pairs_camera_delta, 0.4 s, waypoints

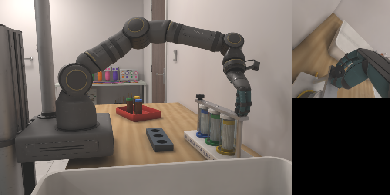R 273 38 682, 1 99 17, -12 17 -98, 27, tips 11 18 105, 20 57 105, 6 58 105. Base. Camera 328, 0 -99 -16

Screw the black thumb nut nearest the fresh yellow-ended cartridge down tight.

position x=+1 y=+0 z=+1 rotation rx=-0.5 ry=+11.8 rz=+2.4 grip=-15 thumb thumb_x=+6 thumb_y=+15 thumb_z=-4 index index_x=-1 index_y=-7 index_z=-2 middle middle_x=-1 middle_y=-9 middle_z=-3 | base forward=+0 left=+0 turn_left=+0.0
